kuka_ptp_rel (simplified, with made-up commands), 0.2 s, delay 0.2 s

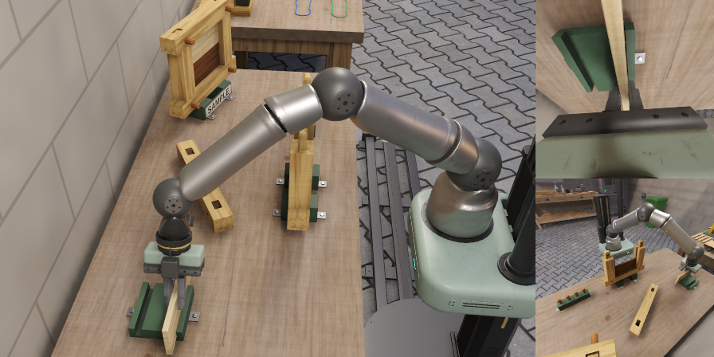R joints -13 52 14 71 11 51 104, 644 307 66, 0 36 -93, -100 -1 0, 12. Torso joints 412. Base. Camera 394 1011 1006, 7 -76 -65, -100 -9 0

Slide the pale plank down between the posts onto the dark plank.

PTP_REL {A1 0.78, A2 -3.78, A3 -0.06, A4 0.83, A5 0.41, A6 3.00, A7 0.20}
GRIP(0.5)
